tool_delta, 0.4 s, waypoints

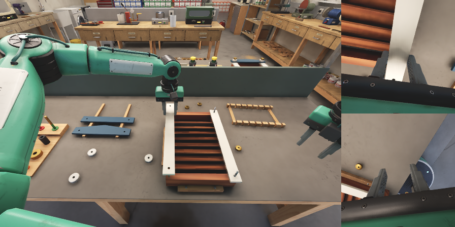R 424 363 246, 1 100 1, 57 0 -82, 45. L -4 427 481, 1 100 -4, -100 1 1, 37. Base. Head 10 42. Camera 541, 0 67 74, 100 0 0

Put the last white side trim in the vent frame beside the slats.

R500500500500500500500 L500500507500499499490 B500500500
